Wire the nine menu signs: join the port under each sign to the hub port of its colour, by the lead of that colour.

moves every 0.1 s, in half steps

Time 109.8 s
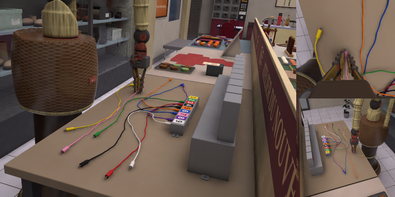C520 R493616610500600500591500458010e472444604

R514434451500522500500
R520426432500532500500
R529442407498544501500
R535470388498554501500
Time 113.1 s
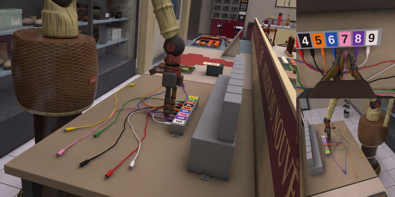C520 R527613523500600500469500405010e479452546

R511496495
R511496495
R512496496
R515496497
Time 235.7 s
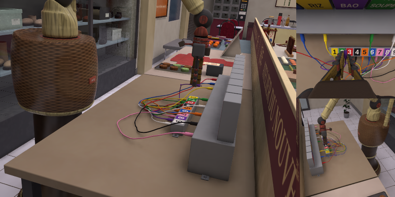C520 R558590557500600501471500404010e484444570

R543540464
R529526486499502498500
R514510495
hold
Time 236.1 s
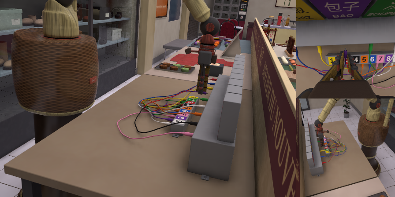C520 R564595554500600500469500405010e489452567

R497496500
hold
hold
hold
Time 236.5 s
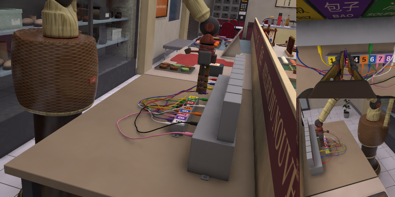C520 R564595554500600500469500405010e489452567

hold
hold
R496496501
hold
hold
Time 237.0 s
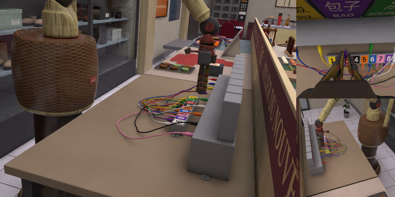C520 R564595554500600500469500405010e489452567

hold
R503496498
R509496496
R511496495
R511496495
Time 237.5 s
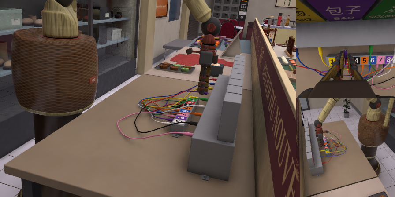C520 R566595554500600500469500405010e490453567

R511494495
R511496495
R511496495
R514496492
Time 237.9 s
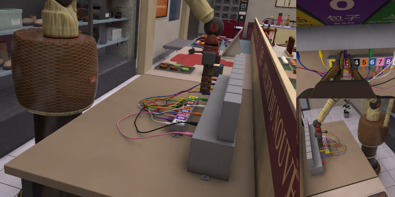C520 R568595553499600500469500405010e491455567

R520494490
R527492490
R532490489
R535488487
